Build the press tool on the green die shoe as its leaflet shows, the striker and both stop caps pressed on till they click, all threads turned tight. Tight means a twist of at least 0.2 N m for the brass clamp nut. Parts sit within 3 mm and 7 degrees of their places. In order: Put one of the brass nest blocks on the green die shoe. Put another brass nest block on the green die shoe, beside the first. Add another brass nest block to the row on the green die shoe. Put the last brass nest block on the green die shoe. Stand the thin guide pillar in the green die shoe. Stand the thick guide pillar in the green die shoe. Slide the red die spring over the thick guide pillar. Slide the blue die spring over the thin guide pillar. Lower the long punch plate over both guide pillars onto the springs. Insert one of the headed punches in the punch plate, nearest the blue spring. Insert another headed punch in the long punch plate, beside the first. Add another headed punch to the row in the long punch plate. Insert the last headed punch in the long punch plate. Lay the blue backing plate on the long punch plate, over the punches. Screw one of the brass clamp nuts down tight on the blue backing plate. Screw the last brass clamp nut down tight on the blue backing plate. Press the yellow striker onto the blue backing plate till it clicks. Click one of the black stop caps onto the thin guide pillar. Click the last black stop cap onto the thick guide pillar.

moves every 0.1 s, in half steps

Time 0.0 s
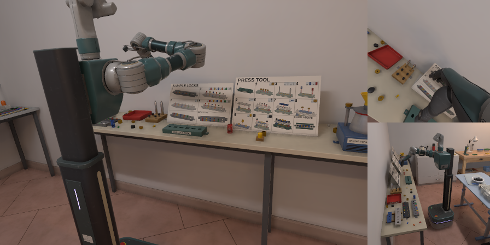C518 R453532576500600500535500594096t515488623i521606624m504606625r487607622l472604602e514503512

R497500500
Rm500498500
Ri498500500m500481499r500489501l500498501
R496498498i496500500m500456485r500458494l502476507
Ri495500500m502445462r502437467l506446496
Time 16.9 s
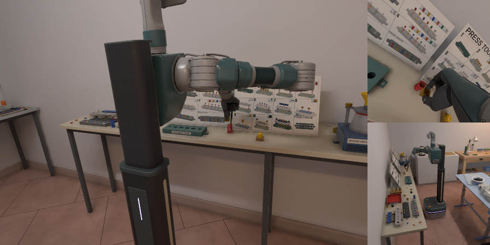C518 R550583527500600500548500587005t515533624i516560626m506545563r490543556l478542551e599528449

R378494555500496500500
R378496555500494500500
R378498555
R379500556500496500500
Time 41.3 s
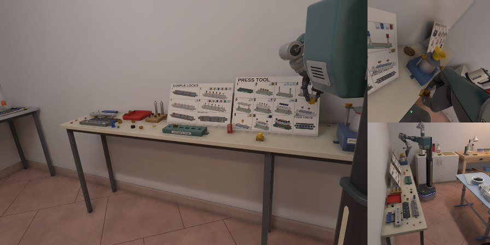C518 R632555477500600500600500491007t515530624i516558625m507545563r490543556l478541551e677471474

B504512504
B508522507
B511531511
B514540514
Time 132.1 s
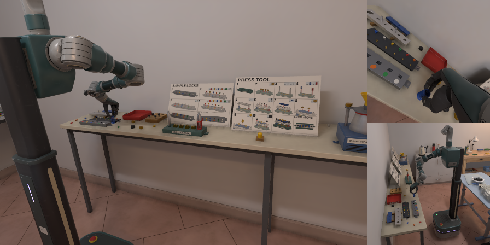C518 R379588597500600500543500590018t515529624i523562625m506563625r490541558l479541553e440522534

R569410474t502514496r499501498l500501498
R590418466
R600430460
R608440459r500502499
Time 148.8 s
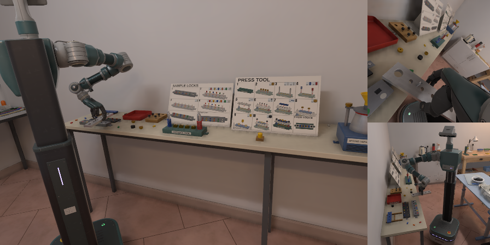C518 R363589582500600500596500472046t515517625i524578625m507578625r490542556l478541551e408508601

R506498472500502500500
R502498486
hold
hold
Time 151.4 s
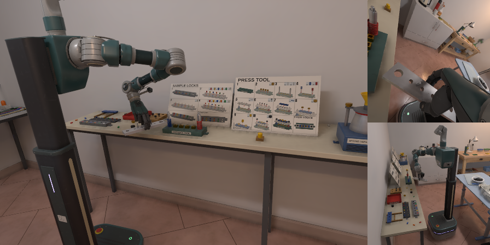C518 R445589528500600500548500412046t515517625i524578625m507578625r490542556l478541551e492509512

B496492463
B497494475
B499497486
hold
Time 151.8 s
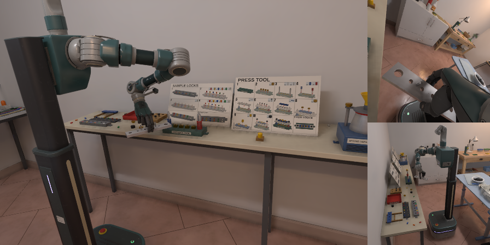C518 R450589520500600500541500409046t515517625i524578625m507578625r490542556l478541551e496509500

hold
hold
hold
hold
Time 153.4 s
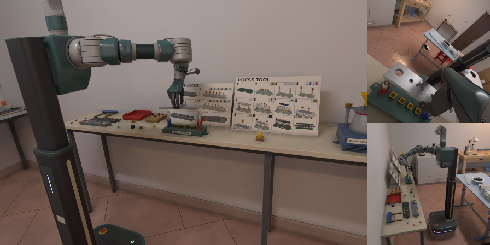C518 R492569549499600500460500408046t516516625i524577625m506577625r490543556l478541551e498498497

R520518512500506497500
R504522502
R498514497
hold
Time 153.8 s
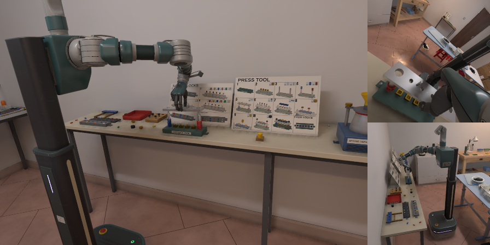C518 R495573551500600500457500410046t516516625i524577625m506577625r490543556l478541551e497500499

hold
Rt502535489i499482497
hold
R496498501
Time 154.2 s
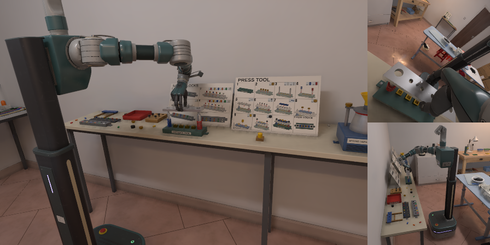C518 R495573551500600500458500409046t516517625i524578626m506577625r490543556l478541551e497500499

R497498502501498502500
R496500505501496504500
R496498505501496504500
R497500502
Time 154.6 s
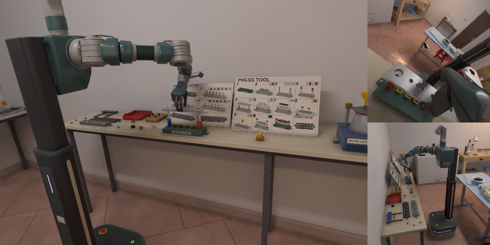C518 R495574552498600501459500409046t516517624i524578626m506578625r490543556l478541551e497501501

R497502500501498502500
R497506500
R497508500
R497508500
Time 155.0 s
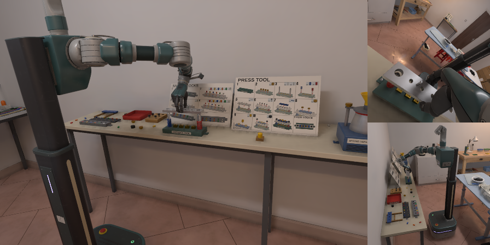C518 R495576553497600501460500408046t516517624i524578626m506578625r490543556l478541551e497501501

R496506498
R496506498
R496506498t501535489
R499506498
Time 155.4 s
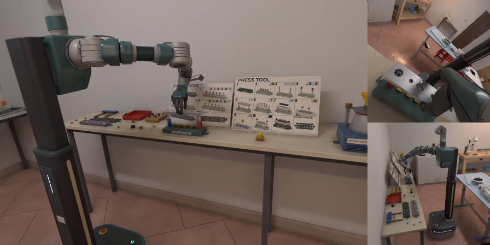C518 R495578553497600501460500408046t515517624i524578626m506578625r490543556l478541551e497502501

R499504498
R497502500
hold
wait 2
R498492497
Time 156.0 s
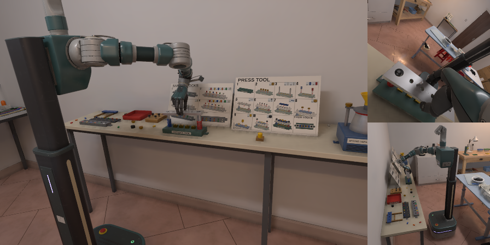C518 R495579553497600501460500408046t515517624i524578626m506578626r490543556l478541551e496503502

R498488497
R496486498
R497486500
hold
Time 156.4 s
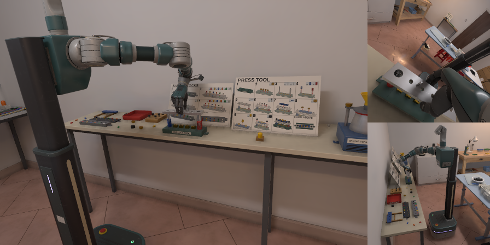C518 R495578552497600501460500408046t514517624i524578626m506578625r490543556l478541551e497502501

hold
hold
hold
R496496498500502500500
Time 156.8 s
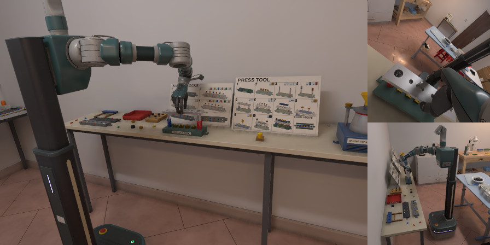C518 R495577553497600501460500408046t514517624i524577626m506578625r490543556l478541551e497502501

R498496497500504500500
R499494498500506500500
R499496498499506498500t504535490
hold
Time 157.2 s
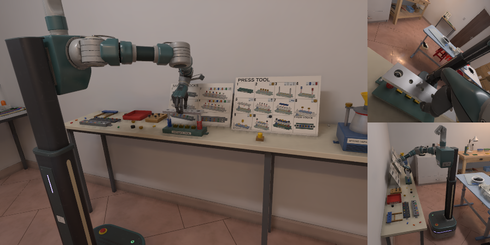C518 R495577552497600501457500410046t514517624i524577626m506578625r490543556l478541551e497502501

R497498500500502500500
R499500498
R499502498
R498504497
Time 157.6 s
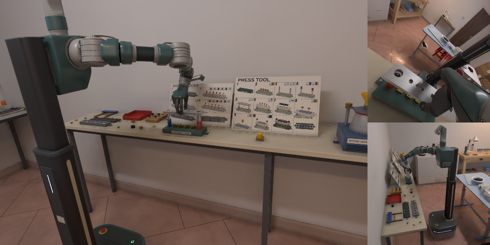C518 R495578552497600501456499410046t515517624i524577626m506578625r490543556l478541551e497503501

R496504498
hold
hold
hold
R497496500
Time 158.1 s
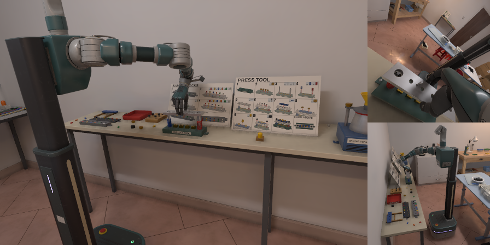C518 R495579552497600501456499410046t515517624i524577626m506578625r490543556l478541551e496503501

R497498500
R497502500
R497506500
R497508500
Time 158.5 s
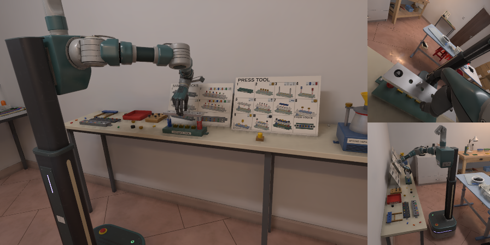C518 R495580553497600501456499410046t515517624i524577626m506578625r490543556l478541551e496504502

R496508498
R498508497
R498508497
R497508500
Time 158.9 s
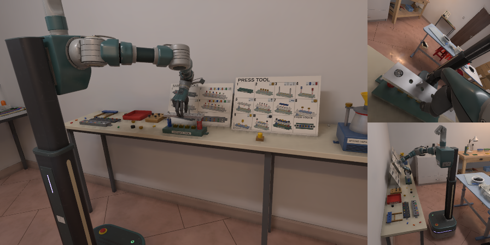C518 R495583552497600501456499410046t515517624i524577626m506578625r490543556l478541551e496505502

R497506500
R497506500
R496506498
R496508498
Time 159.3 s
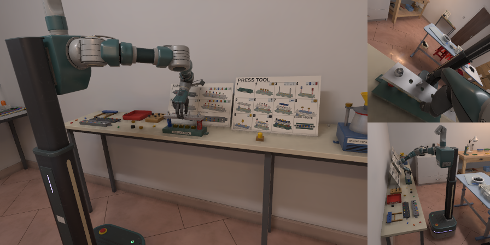C518 R495585552497600501456499410046t515517624i524577626m506578625r490543556l478541551e496506503

R497506500
R497506500
hold
R496502498
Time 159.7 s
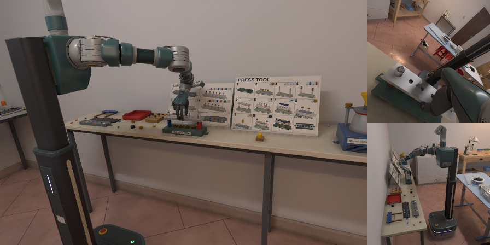C518 R495587552497600501456499410046t515517624i524577626m506578625r490543556l478541551e495507503

hold
R499500498
hold
hold
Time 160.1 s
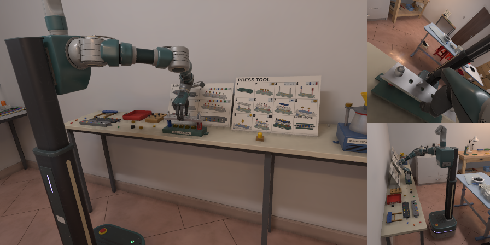C518 R495587552497600501456499410046t515517624i524577626m506578625r490543556l478541551e495507503

R497496500
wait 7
Rt504533491m499483494
R497500500t502517497i499492499m500491498
Rt500499500i500501500m500500501
R497502500m500501500
Rt500499500i500501500m500501500
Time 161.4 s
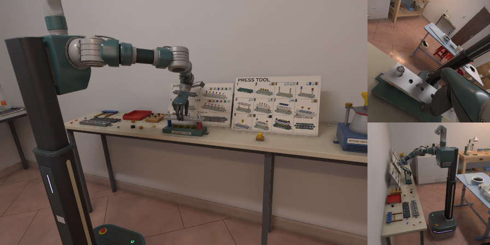C518 R495587553497600501456500410050t515515625i524579626m506579626r490543556l478541551e495507504

Rt500499500i500502500m500502500
Rt500497500i500503500m500503500
R498498497t500491499i500509499m500509499r500499502l501498502
Rt500491500m500509500r500498506l500498505
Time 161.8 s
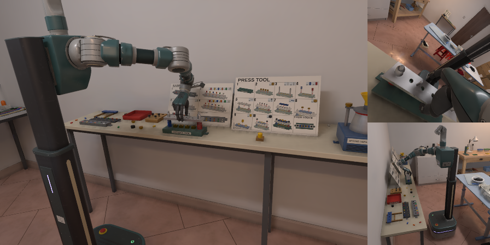C518 R495587553497600501456499410057t515511624i524583626m506584626r490543556l478541551e495507504

Rt500494500i499504500m500505500r500499504l500499504
Rt500498500m500499500r500499506l500500503
Rm500498499r500499505l500501503
R497498500t500501500m500499500r500499505
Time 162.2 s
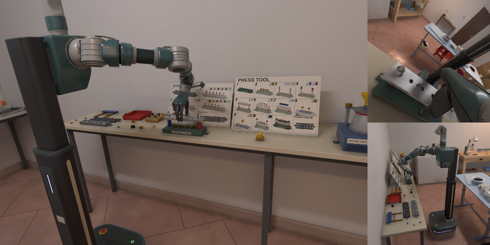C518 R495587552497600501456500410067t515506624i524588626m506587625r490541563l478540556e495507503

Rr500500502l500500502
R497496500r500500501
R497484500l501500501
R497468500l501500501
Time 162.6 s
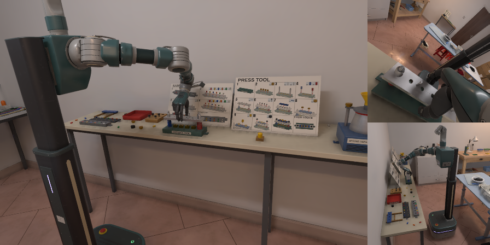C518 R495586553497600501456499410066t515506624i524587626m506588626r490540566l478540558e495507503

R489450506500488500500
R476434518499468498500l500499501
R460432539500450497500e491460540
R446446555499440496500e479446567
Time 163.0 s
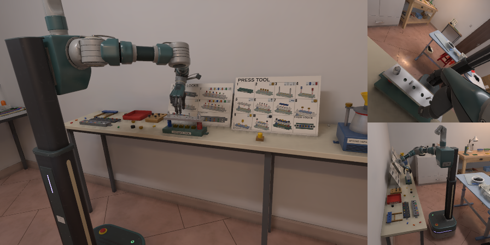C518 R491575556498600501474500403066t515506624i524587626m506588626r490540566l479539559e495501506

R445464556499442496500
R450476549500452497500
R461486535500466500500
R473492524500480500500
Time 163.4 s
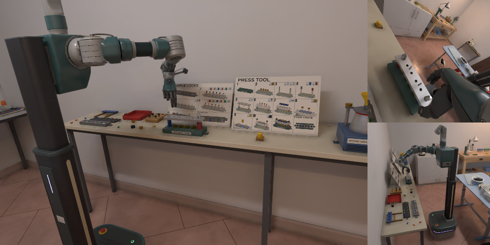C518 R482569566500600500508500400066t515506624i524587626m506588626r490540566l478539559e491495517

R483496514
R491496507502498499500
R496498501
Re493472513
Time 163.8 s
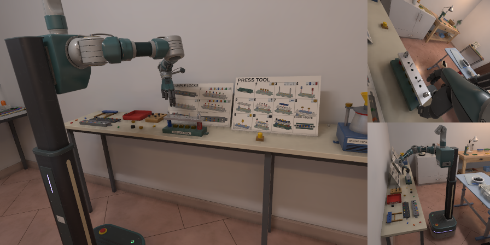C518 R480569568500600501512501401066t515506624i524587626m506588626r490540566l478539559e490495519

hold
hold
R496498501500498500500t500501500m500499500
R486498511500486500500t500506500i500495500m500494500
R471498528499472498500t500512500i500489500m500488500
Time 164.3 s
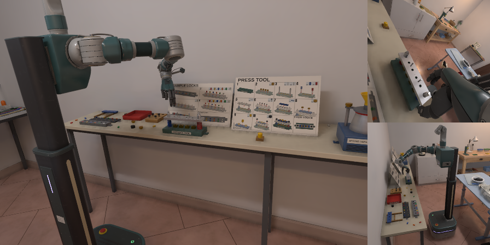C518 R479569569500600501515501401064t515508624i524586626m506586626r490540566l478539559e489495520

R447500552499448498500t500512500i500489500m500488500
R427504572500430500500t500506500m500497500
R416506584500414500500t500508499i500496499m500496498r500500499l500500499
R414508588500408500500t500499500i500497500m500497500r500500501l501500500
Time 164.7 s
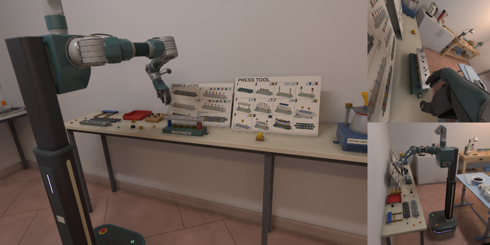C518 R467570582500600500556500417042t515519624i523575625m506576625r490540566l478539559e480494532

R415512586500404500500t500499500i500499500m500498500
R417516585500404500500t501510498i500493499m500495499r500500499l500500499
R415522586500404500500t500501500i500498500m500499500r499500500l500500501
R415530586502406499500t500505500i500497500m500497500r500500499l499500500
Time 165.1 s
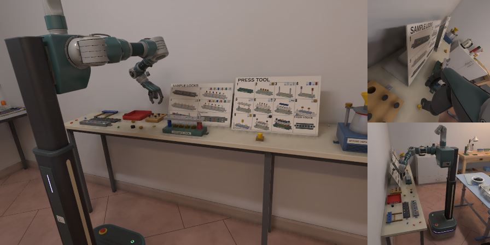C518 R450573600500600499596500470031t516525623i524570625m506571624r490540565l479539559e468494544

R420544580503414500500t499496501i500502501m500501501r500500501l500500501e440498544
R430554570501426502500
R450558549501450502500e463536521
R469558529503472500500t500499500
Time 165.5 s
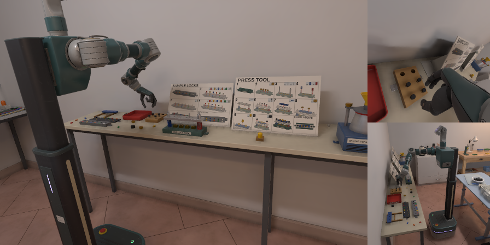C518 R437582613500600499598500518035t515522624i524572626m506572625r490540566l478539560e457496551

R487550513503490500500
R495536504
R499518498
hold
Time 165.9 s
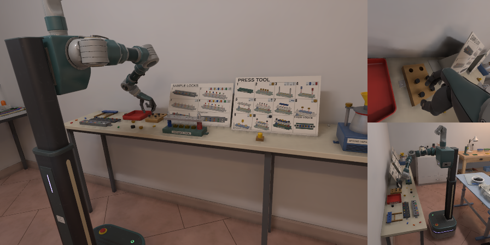C518 R435591616500600500597500526036t515522624i524572626m506572625r490540566l478539560e455502552

R499500498500500500500
hold
hold
R499508498t500505500i500494500m500495500
R500516497
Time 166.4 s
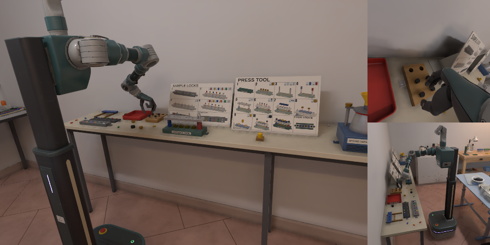C518 R435592616500600500597500526034t515522624i524571626m506571625r490540566l478539560e455502552

R500524497i500493500m500495500e499530496
R500526497t500504500i500493500m500495500e503540490
R500524497i500494500m500495500
R499518498t500504500i500493499m500495500
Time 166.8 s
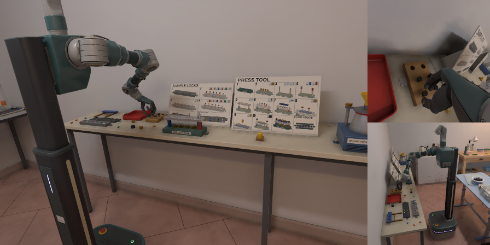C518 R436597616500600499597500526020t515528624i524562626m506564625r490540566l478539560e455508551

Rt500504500i500493499m500495500
R497502500t500504500i500494500m500495500
Rt500504500i500496500m500495500
Rt500499500i500501500m500494500
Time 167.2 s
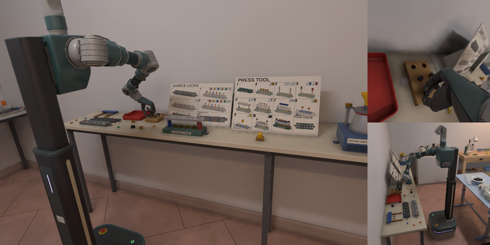C518 R435598616500600500597500526011t515531624i524556626m506558626r490540566l478539560e454509551

Rm500494500
Rt500505499i499497499m500499499r500500499
Rt501511498i499494499m500499498r500500498l501500498
Rt500510498r500500497
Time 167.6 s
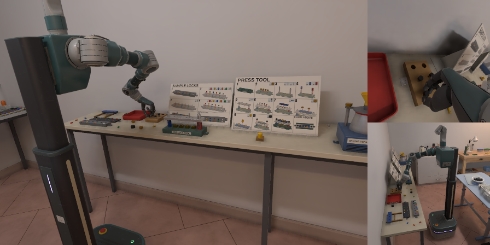C518 R435598616500600500597500526010t515532624i524555626m506557626r490540566l479539559e454509551

Rm500497498r500500497l501500497
Rt501509498i499494498m500495498r500500497
Rt501510497r500500497l501500497
R499490498i498494498r500500497
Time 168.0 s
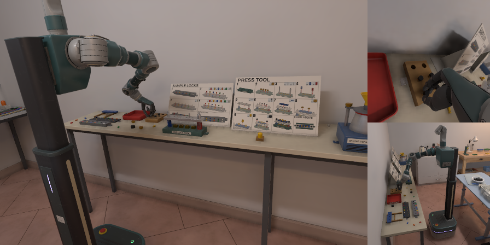C518 R435598616500600500597500526008t515533624i524555626m507557625r490540562l479539556e454509551

R499474498t502510497r500500497l500500498
R499454498502498499500i498493497r500500497l500500498
R499438496500494500500l500500498
R509422485500486500500
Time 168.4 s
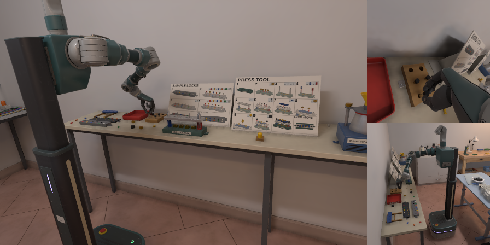C518 R436590615500600500596500527008t515533624i524555626m507557625r490540559l479539553e457504550

R524404469500474500500t502511497r500501498l500501499
R541400445500460500500l500501499
R558406425498450501500t502512496m499495497
R571424409497444500500t502514496i498492497m499494497r499501499l500501499
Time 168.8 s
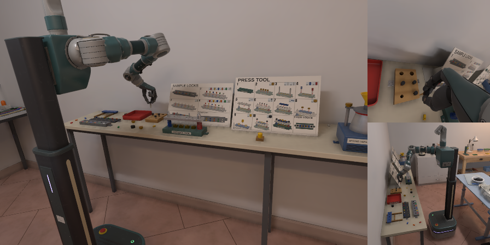C518 R443571606500600500586500551008t515533624i524555626m507557625r491540557l479540552e474488538

R579440403497442500500r499502499
R580456397498442501500t502513496l500501499
R580466394498440501500
R580480392500440500500e567512300
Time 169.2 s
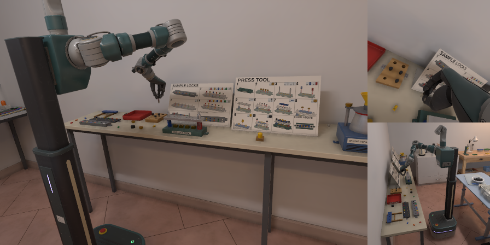C518 R460561586500600500559500581008t515533624i524555626m506556625r490542556l478541551e494479506

R583494392500444500500e548542288
R581512396500450500500e521556306
R573528408500456500500e500552340
R556542429499466498500e493540387
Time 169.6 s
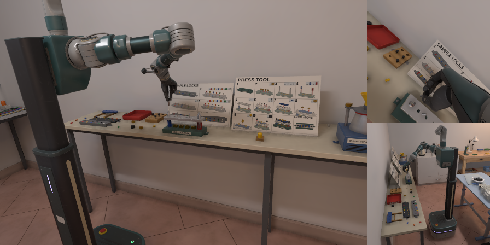C518 R476563565500600501527499596008t515533624i524555626m506556625r490542556l478541551e500488469

R536554455499480498500
R517552476
R505544491
R499526496
